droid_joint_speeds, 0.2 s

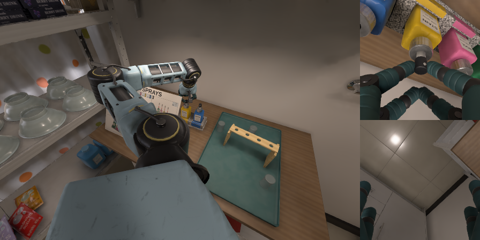R joints 123 30 -108 71 -63 99 128, 536 -189 354, 0 0 -100, 0 100 0, 112, tips 19 -66 131, 19 66 131, -19 66 131, -19 -66 131. L joints 89 124 -94 109 -115 75 162, 238 680 157, 6 42 -90, -99 12 0, 10, tips 19 14 130, 19 -12 130, -19 -6 130, -19 4 130. Torso joints 717. Base. Head 77 45. Camera 70 80 600, 15 69 -70, 98 -22 0

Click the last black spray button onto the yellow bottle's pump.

[0.00, 0.01, 0.00, 0.01, 0.00, 0.00, 0.00, 0.00, 0.000, 0.000, 0.000, 0.000, 0.000, 0.000, 0.000, 0.000, 0.000, 0.000, 0.000, 0.000, 0.00, 0.00, 0.00, 0.01, 0.00, 0.00, 0.00, 1.00, 0.000, 0.029, 0.017, 0.000, -0.053, 0.033, 0.000, -0.054, 0.030, 0.000, 0.059, 0.035, 0.000, 0.000, 0.000, 0.00, 0.00, 0.00]
